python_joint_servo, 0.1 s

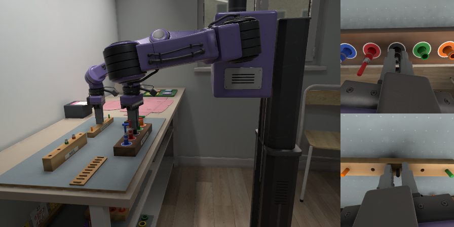R joints 96 9 44 49 -33 -73 38, 638 -145 852, 0 0 -100, 19 -98 0, 19. L joints 81 21 83 101 -70 -98 98, 431 4 885, 1 0 -100, -22 -98 0, 12. Torso joints 776. Base. Camera 158 915 1183, 13 -96 -26, -99 -13 -3
right.servo_j([1.676, 0.152, 0.769, 0.864, -0.569, -1.277, 0.664])
right.gripper.move(0.019)
left.servo_j([1.420, 0.373, 1.451, 1.755, -1.223, -1.714, 1.705])
left.gripper.move(0.012)
torso.move(0.776)
base.move(0.000, 0.000, 0.000)

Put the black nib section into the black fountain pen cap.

right.servo_j([1.671, 0.150, 0.775, 0.850, -0.558, -1.291, 0.658])
right.gripper.move(0.000)
left.servo_j([1.424, 0.376, 1.448, 1.763, -1.224, -1.711, 1.709])
left.gripper.move(0.025)
